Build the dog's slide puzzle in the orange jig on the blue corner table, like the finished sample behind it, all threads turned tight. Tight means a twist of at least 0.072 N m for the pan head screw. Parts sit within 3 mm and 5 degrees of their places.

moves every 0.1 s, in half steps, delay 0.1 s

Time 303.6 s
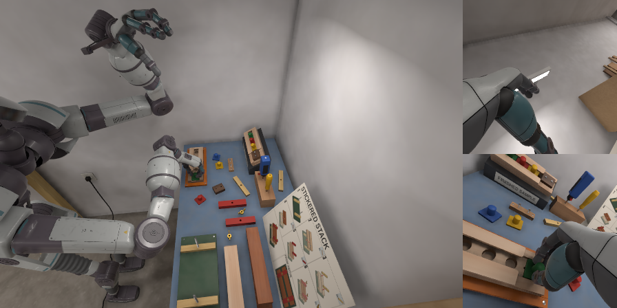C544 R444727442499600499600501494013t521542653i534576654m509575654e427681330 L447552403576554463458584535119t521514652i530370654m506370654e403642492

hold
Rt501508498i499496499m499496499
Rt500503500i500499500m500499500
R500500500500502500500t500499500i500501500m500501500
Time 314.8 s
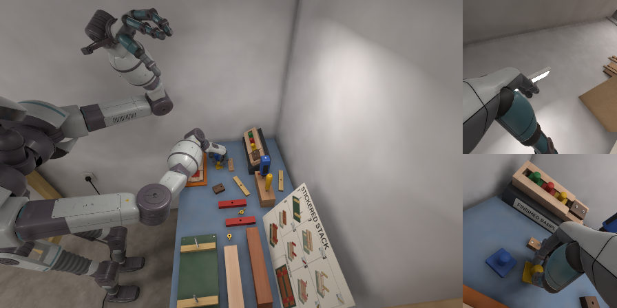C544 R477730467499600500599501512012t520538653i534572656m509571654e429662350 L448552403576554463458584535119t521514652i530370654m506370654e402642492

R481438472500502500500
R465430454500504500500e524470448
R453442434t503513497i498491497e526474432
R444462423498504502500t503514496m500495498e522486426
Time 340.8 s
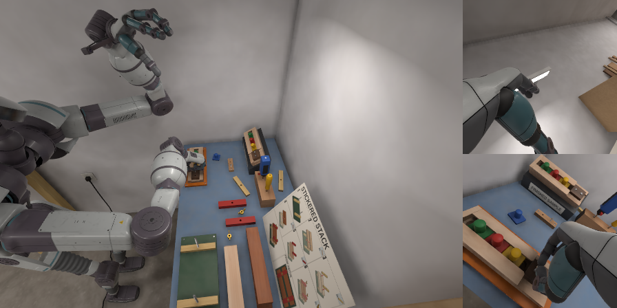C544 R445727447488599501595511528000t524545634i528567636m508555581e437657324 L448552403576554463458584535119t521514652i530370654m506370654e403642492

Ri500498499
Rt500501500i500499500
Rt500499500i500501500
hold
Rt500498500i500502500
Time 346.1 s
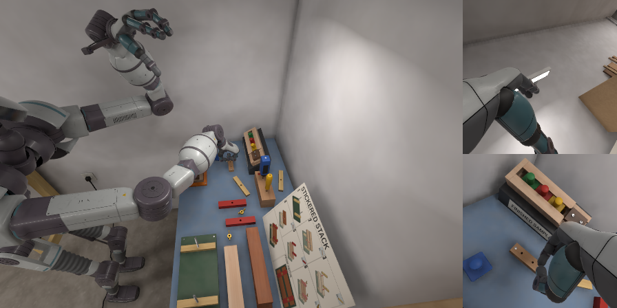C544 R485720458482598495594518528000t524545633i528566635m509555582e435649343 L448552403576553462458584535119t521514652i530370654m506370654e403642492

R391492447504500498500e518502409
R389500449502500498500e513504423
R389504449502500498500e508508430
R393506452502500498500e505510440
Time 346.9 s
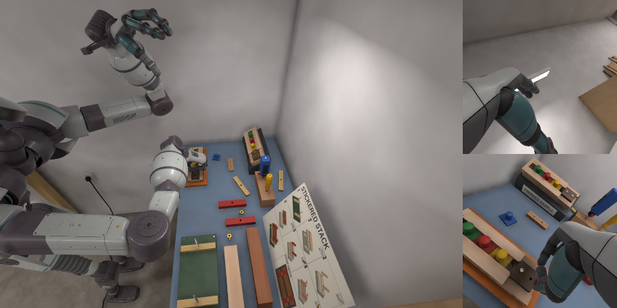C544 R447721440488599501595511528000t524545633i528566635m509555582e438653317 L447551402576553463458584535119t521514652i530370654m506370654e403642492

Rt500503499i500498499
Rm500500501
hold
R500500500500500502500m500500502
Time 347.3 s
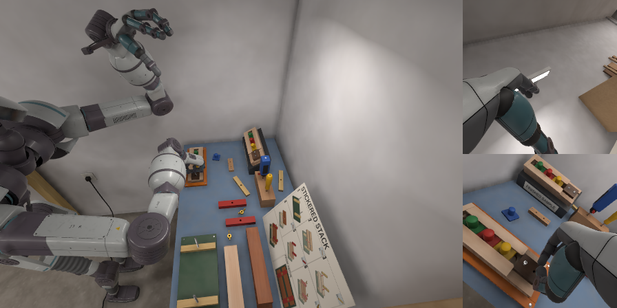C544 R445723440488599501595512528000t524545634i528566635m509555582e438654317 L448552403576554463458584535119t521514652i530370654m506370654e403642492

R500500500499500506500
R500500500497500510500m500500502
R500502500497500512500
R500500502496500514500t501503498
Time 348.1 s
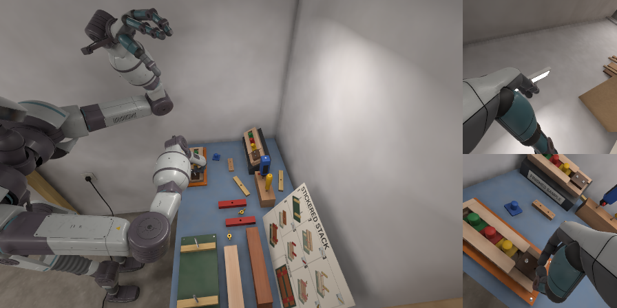C544 R445723440473596497592527527000t524545634i528566635m509554584e437655318 L447552403576554463458584535119t521514652i530370654m506370654e403642492

R500502502498500514500
R500500500499500512500e502498504
R500500500499500508500
hold
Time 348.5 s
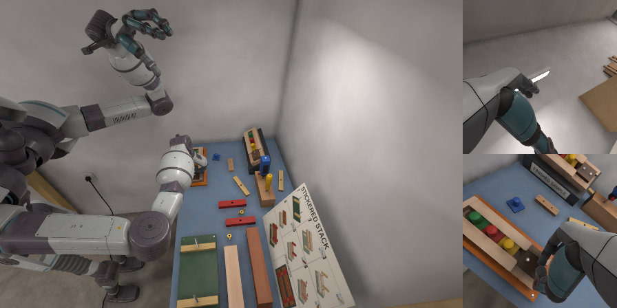C544 R445723440465593496590535527000t524545634i528566635m509554584e437656319 L448552403576554463458584535119t521514652i530370654m506370654e403642492

hold
hold
R500502500
R502504500
R502506500
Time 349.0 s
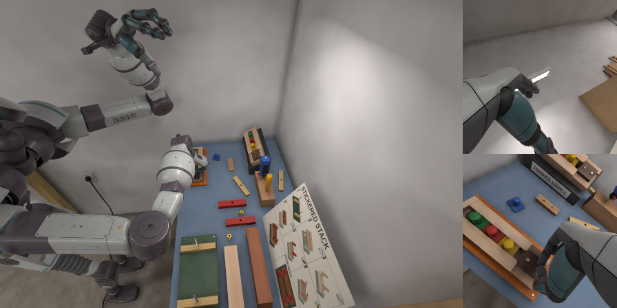C544 R445723440464593496589536527000t524545634i528566635m509554584e437655319 L447552403576554463458584535119t521514652i530370654m506370654e403642492

R500506500
R498508500
R500506500
R500504500
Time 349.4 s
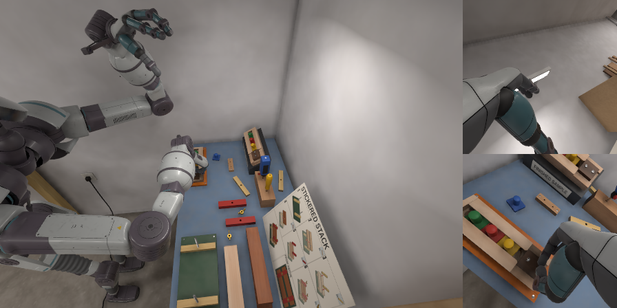C544 R445725440464593496589536527000t524545633i528566635m509555584e437656320 L447552403576554463458584535119t521514652i530370654m506370654e403642492

hold
hold
hold
R500496500t501504498m500500499
R500490500i501497499m500500498
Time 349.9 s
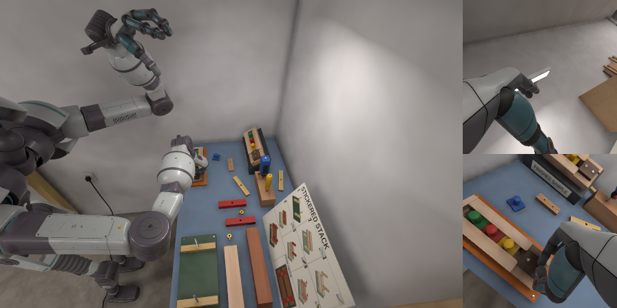C544 R445725440464593496589536527000t524545633i528566635m509555584e437656320 L447552403576554463458584535119t521514652i530370654m506370654e403642492

R500490500i501498499
R500494500t500503499i500499500
Rm500500501
Rm500500502
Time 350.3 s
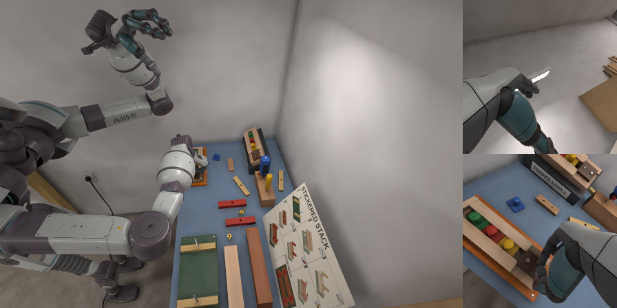C544 R445723440464593496589536527000t524545633i528566636m509555583e437656319 L447552403576554463458584535119t521514652i530370654m506370654e403642492

Rt501503499
R500502500
R500504500
R500504500
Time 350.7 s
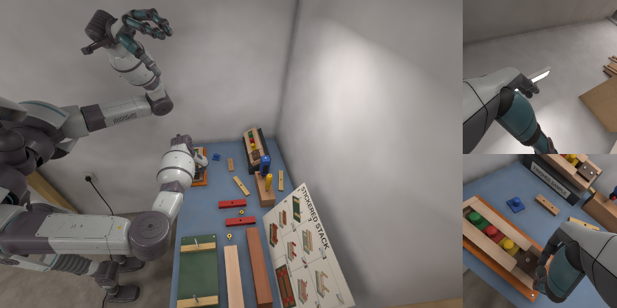C544 R445723440464593496589536527000t524545634i528567636m509554584e437656320 L448552403576554463458584535119t521514652i530370654m506370654e403642492

R500506500
R500506500
R500506500
hold
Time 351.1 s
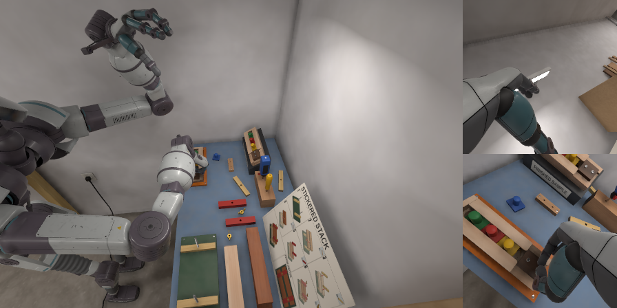C544 R445724440464593496589536527000t525545634i528567636m509554584e437656320 L448552403576554463458584535119t521514652i530370654m506370654e403642492

R500502500
hold
hold
R500496500i500498499
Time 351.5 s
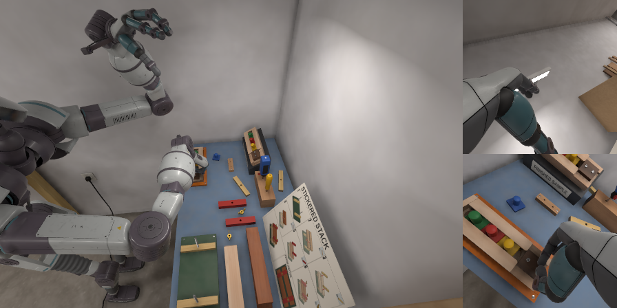C544 R445724440464593496589536527000t525545634i528567636m509554584e437656320 L447552403576554463458584535119t521514652i530370654m506370654e403642492

R500490500
R500490500t500504498i500497499m500500499
Rt500503498i500498499
Rm500501500
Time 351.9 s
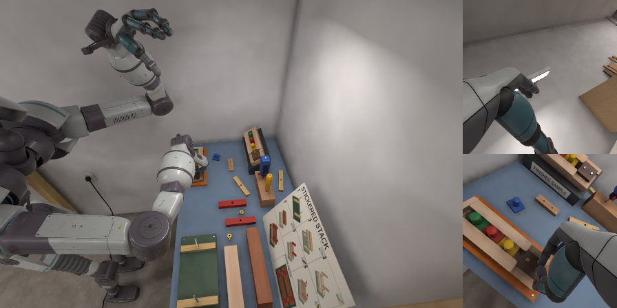C544 R445723440464593496589536527000t524545634i527567636m509554584e437656320 L448552403576554463458584535119t521514652i530370654m506370654e403642492

Rm500500501
R500500500498500500500
R500500502496496498500
R500498504494492495500
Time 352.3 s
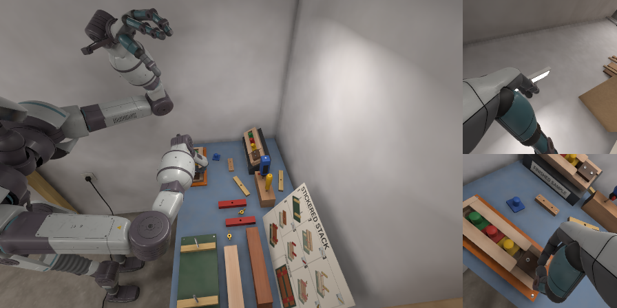C544 R445723440464593494589536527000t524545634i528567636m509554585e437655320 L448552403576554463458584535119t521514652i530370654m506370654e403642492

R498498504493490493500
R498498504491488493500
R498500504491486493500e502478520
R498500504491486495500
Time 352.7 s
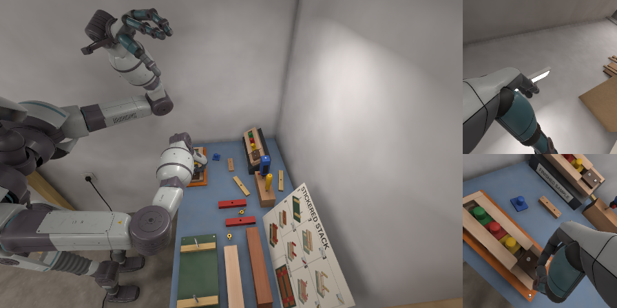C544 R445723441470594486588533533000t524545634i528567636m509554585e438652324 L448552403576554463458584535119t521514652i530370654m506370654e403642492

R497498506491488495500
R495500506491488495500
R498498504491486495500
R498498504491486495500
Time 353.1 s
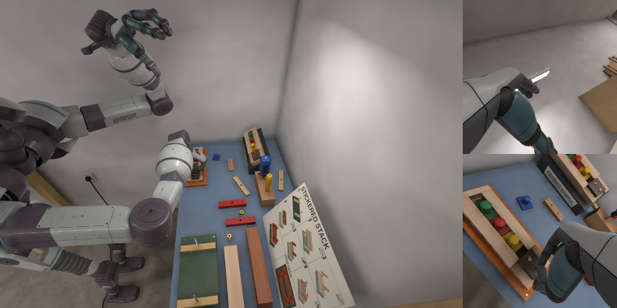C544 R444723441475594477586533539000t524545634i528567636m509554585e438649328 L448552403576554463458584535119t521514652i530370654m506370654e403642492

R498500504491488495500
R498500504490488497500
R498500504490486497500
R497498506490486497500
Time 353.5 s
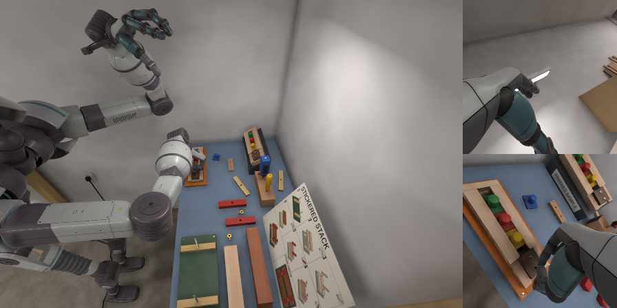C544 R444722442480593468583533545000t524545634i528567636m509554585e438647332 L447552403576554463458584535119t521514652i530370654m506370654e403642492

R497500506490488497500
R498500504492490497500
R498500502494494497500
hold
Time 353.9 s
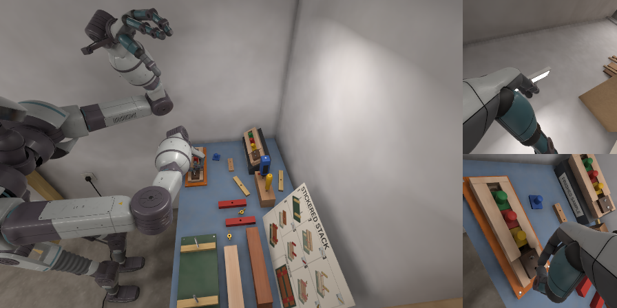C544 R444722442484591462581534548000t524545634i528567636m509554585e437645336 L447552403576554463458584535119t521514652i530370654m506370654e403642492

hold
hold
R502502498504500504500
R502502496507500507500
R502504496509500507500
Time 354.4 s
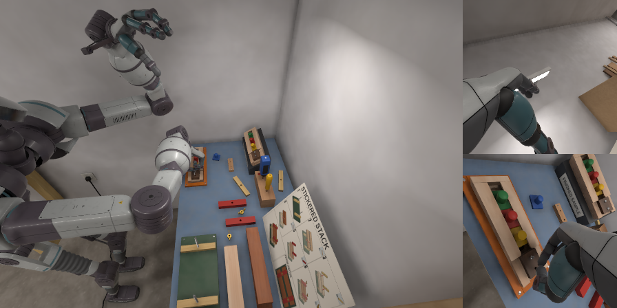C544 R444723442483591463580535549000t524545634i528567636m509554585e437646334 L447552403576554463458584535119t521514652i530370654m506370654e403642492

R502502496511500507500e503506474
R504502496511500507500
R504502496511500509500
R502504496509500509500
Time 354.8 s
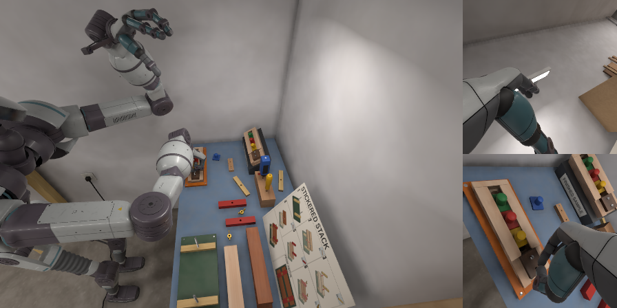C544 R444723442478593470578535552000t524545634i528567636m509554585e438648329 L448552403576554463458584535119t521514652i530370654m506370654e402642492

R502504496509502507500
R502502498
hold
hold
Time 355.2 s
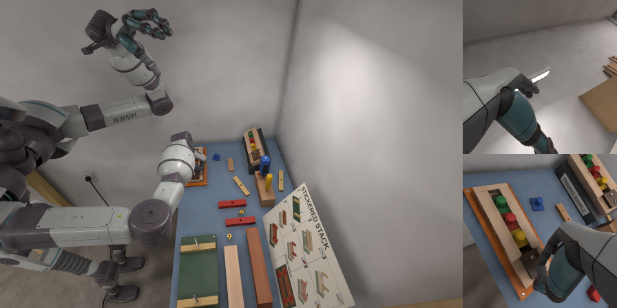C544 R444724441474593474577536553000t524545634i528567636m509554585e438650326 L448552403576554463458584535119t521514652i530370654m506370654e402642492

hold
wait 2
R500502500
R500504500
R500506500
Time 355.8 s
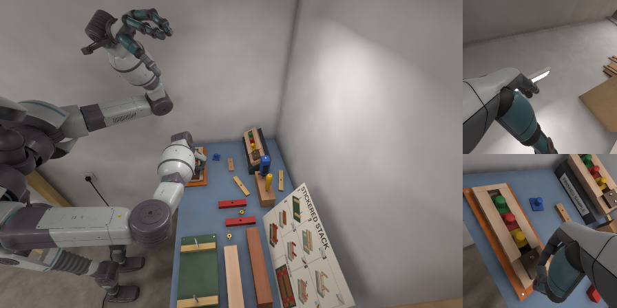C544 R444724441474593474577536553000t524545634i528567636m509554585e438650326 L448552403576554463458584535119t521514652i530370654m506370654e402642492

R500506500
hold
R500502500
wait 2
R500502500502498502500
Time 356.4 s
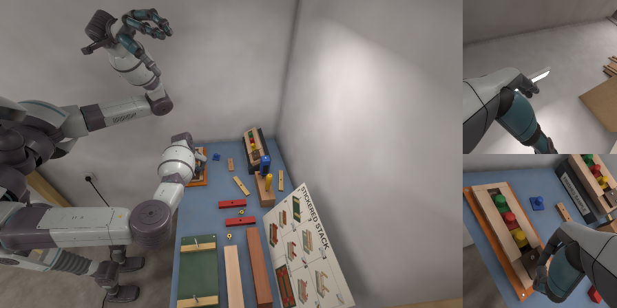C544 R445725441474593474577536553000t524545634i528567636m509554585e438651326 L448552403576554463458584535119t521514652i530370654m506370654e402642492

R502502498504500504500
R502504498506500505500
R502504498506500503500
R500504498506500503500
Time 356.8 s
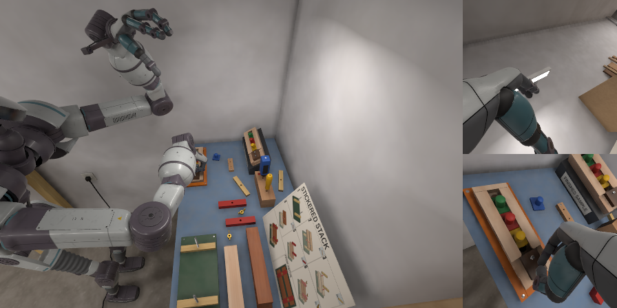C544 R445725441472593477576536554000t524545634i528567636m509554585e437652324 L448552403576554463458584535119t521514652i530370654m506370654e402642492

R500504498506500503500
R500504498504500504500
R502504498504500504500
R502504498506500505500
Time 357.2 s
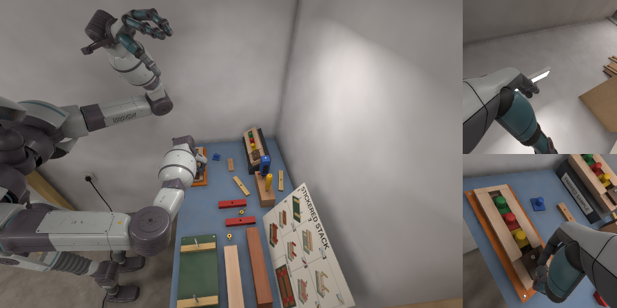C544 R445726441470593480575536555000t524545634i528567636m509554585e437654322 L447552403576554463458584535119t521514652i530370654m506370654e402642492

hold
R500502500504500502500
hold
hold
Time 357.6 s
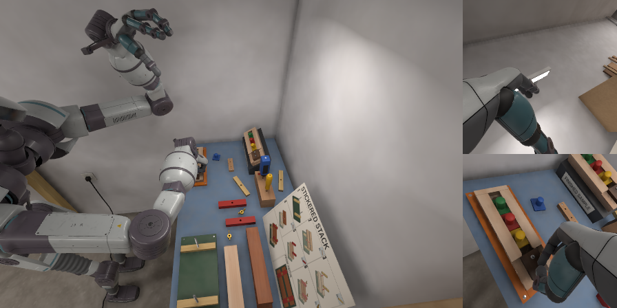C544 R445727441468593483574536556000t524545634i528567636m509554585e437656320 L448552403576554463458584535119t521514652i530370654m506370654e402642492

hold
Rt500502499
Rt500501500i500499500
Rt500499500i500501500
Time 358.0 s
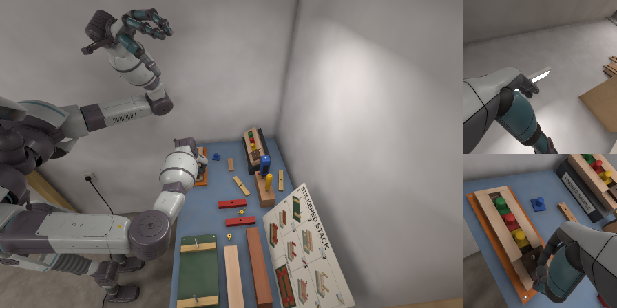C544 R445727441468593483574536556000t524545634i528567636m509554585e437656320 L448552403576554463458584535119t521514652i530370654m506370654e402642492

hold
Rt500499500i500502500
Rt500498500
Rt500496500i499505500m500500502
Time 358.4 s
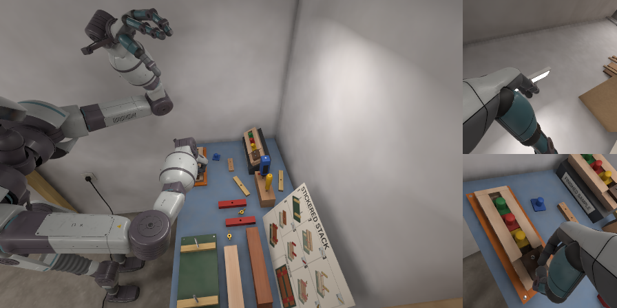C544 R445727441468593483574536556000t524544634i528568636m509555585e437656320 L448552403576554463458584535119t521514652i530370654m506370654e402642492

Rt500493500i499509500m500500505
Rt500491500i498511500m500500503
R500498500t500492501i499509500m500500503
R502488498t500496500m500500504
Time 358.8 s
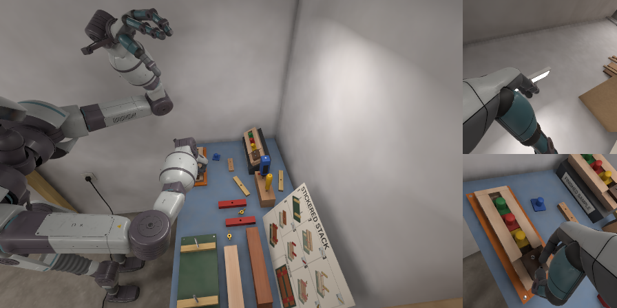C544 R445727441468593483574536556009t524536634i526578636m509554588e437656320 L448552403576554463458584535119t521514652i530370654m506370654e402642492

R506474499t500500499
R519460496t500501499m500500503
R529454495e508468497
R533458494
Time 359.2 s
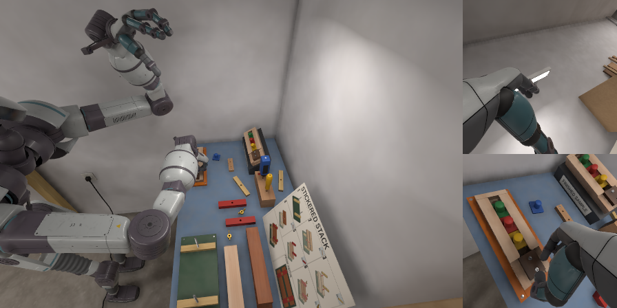C544 R447721441468593483574536556012t524535633i526581636m509554593e438652319 L447552403576554463458584535119t521514652i530370654m506370654e403642492

R525468495
R514482498
hold
hold
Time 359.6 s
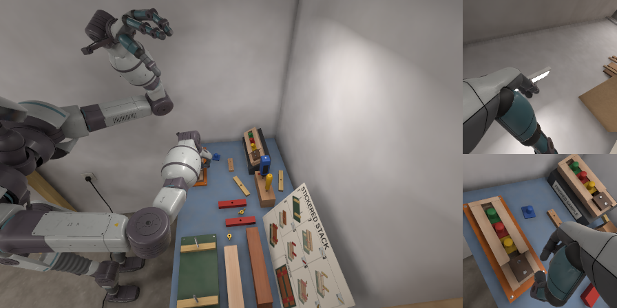C544 R452715440468593483574536556013t524535633i526581636m509554593e439649319 L448552403576554463458584535119t521514652i530370654m506370654e403642492

hold
Rt500499502i500502502m500500501
Rt501492510i499512512m499501514
Rt501479518i500530519m498515539
Rt500463517i505540514m499551556
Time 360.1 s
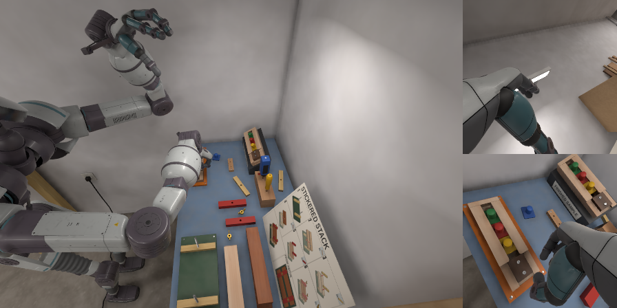C544 R452715440468593483574536556029t525526644i525596649m508555610e439649319 L448552403576554463458584535119t521514652i530370654m506370654e403642492

Rt498462509i508533505m501566546
Ri507515500m502553521
Rt498488498i504504499m502528502
Rt498495499i502502499m501515499
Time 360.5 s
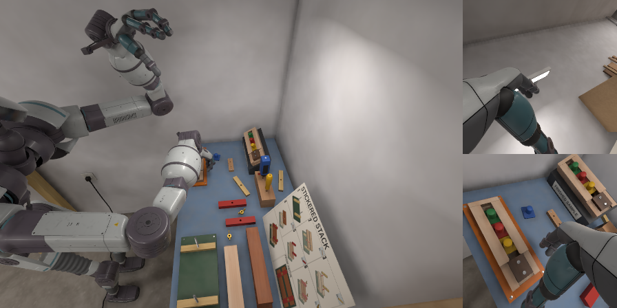C544 R452715440468593483574536556115t523489653i533627655m509621655e439649319 L448552403576554463458584535119t521514652i530370654m506370654e403642492

hold
hold
Ri500501500
hold
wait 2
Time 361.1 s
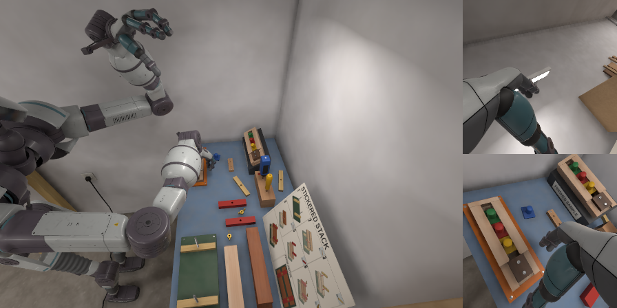C544 R452715440468593483574536556119t521486652i534630654m509630654e439649319 L448552403576554463458584535119t521514652i530370654m506370654e403642492

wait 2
R506478499500502498500t500507502i500495501m500498500
R519456496498504496500t500511502i500491501m500494500
R543432493499510492500t500513501i500489501m500491500
R564426489501514488500t500512500i500490500m500489500e507448495
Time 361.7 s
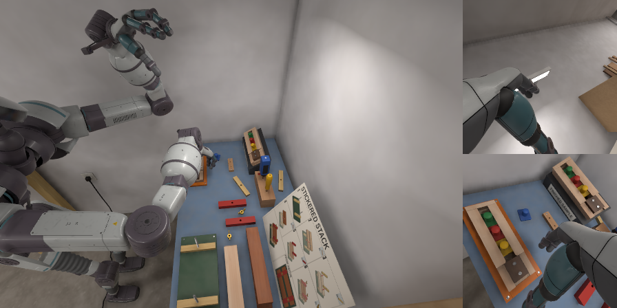C544 R456708439470594483577534554106t521496654i534621655m509625654e439645319 L448552403576554463458584535119t521514652i530370654m506370654e403642492

R582422487502516486500t500510500i500490500m500489500
R588428486502516486500t500510500i500490500m500489500
R590436488502518486500t500510500i500489500m500489500
R594436488502518486500t500510500i500489500m500489500e502458502
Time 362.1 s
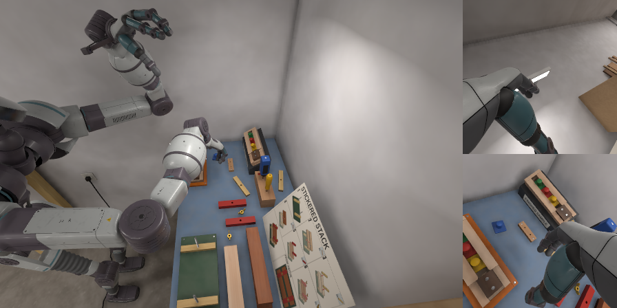C544 R474693436478597488586526544080t521509653i534608655m509611654e440635318 L448552403576554463458584535119t521514652i530370654m506370654e403642492

R596440489502518486500t500503500i500496500m500490500e501458506
R598444487504518484500t500502500i500496500m500495500e501462508
R600450487504518484500t500499500i500499500m500501500e500472514
R604452490504518484500t500506500i500496500m500499500e498474518
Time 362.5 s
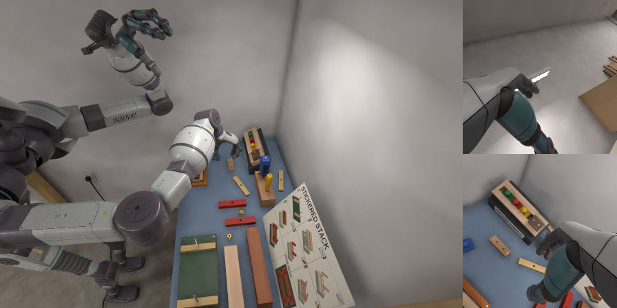C544 R494681434486599492593516533068t521513653i533601655m509602654e440627320 L447552403576554463458584535119t521514652i530370654m506370654e403642492

R604460490504516486500t500500499i500499500e499480526
R606464490504516486500t500501500m500499500e497482528
R610472490504518486500t500499500m500498500e496488538
R610482492506518487500t500501500e495494544
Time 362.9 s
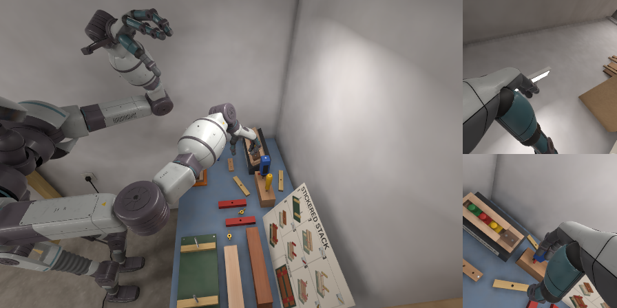C544 R517673432493600496597508521065t521515653i534600655m509602654e440624326 L448552403576554463458584535119t521514652i530370654m506370654e403642492

R607500494505516489500e492504551
R601516493505512489500e492510553
R575532496503508490500
R546540499501506492500
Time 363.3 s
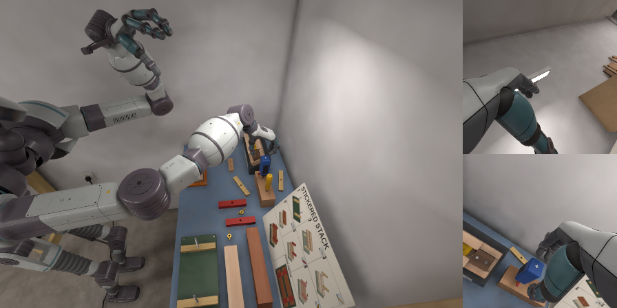C544 R537675431498600499599502513064t521516653i534600655m509600654e438625337 L448552403576554463458584535119t521514652i530370654m506370654e403642492

R520530500
hold
hold
hold
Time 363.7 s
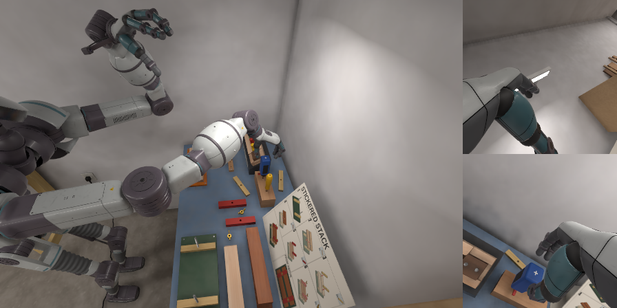C544 R539679431500600499599500511064t521516653i534600655m509600654e438627340 L448552403576554463458584535119t521514652i530370654m506370654e403642492

hold
R500502502
R500504502
R500502504
